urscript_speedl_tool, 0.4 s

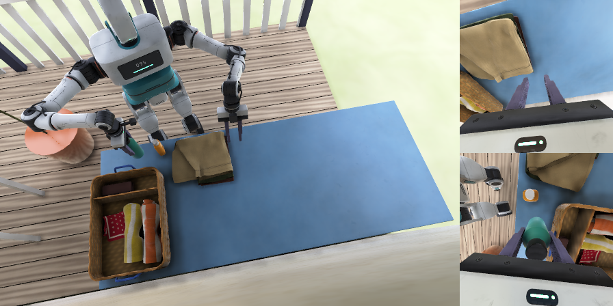R -502 1100 480, 0 100 0, 18 0 -98, 61. L -9 1079 507, 5 90 -42, 99 0 11, 42. Base. Camera 1296, -3 93 37, 100 3 0

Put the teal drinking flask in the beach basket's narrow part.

speedl(in_tool([-0.006, 0.060, -0.083, 0.00, 0.00, 0.00]), a=5) # right
rq_move(145) # right
speedl(in_tool([0.000, 0.000, 0.000, 0.00, 0.00, 0.00]), a=5) # left
rq_move(172) # left
set_base([0.000, 0.000, 0.000])
